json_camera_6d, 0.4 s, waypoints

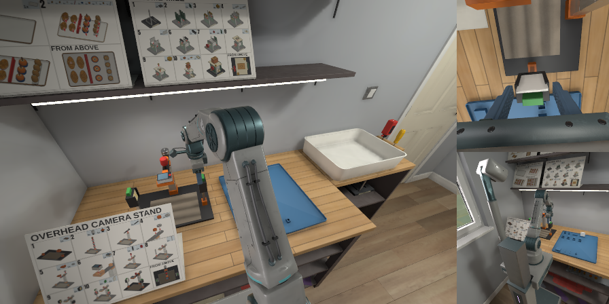R -135 110 805, 0 80 60, -28 -57 77, 61. Base. Camera 774, 0 -81 -59
{"arm": {"position": [-0.135, 0.110, 0.805], "rotation": [-0.960, 0.168, -0.225, -0.281, -0.572, 0.770], "gripper": 0.061}, "base": [0.000, 0.000, 0.000]}

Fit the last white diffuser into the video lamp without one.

{"arm": {"position": [-0.086, 0.066, 0.811], "rotation": [-0.999, 0.019, -0.051, -0.052, -0.592, 0.804], "gripper": 0.061}, "base": [0.000, 0.000, 0.000]}
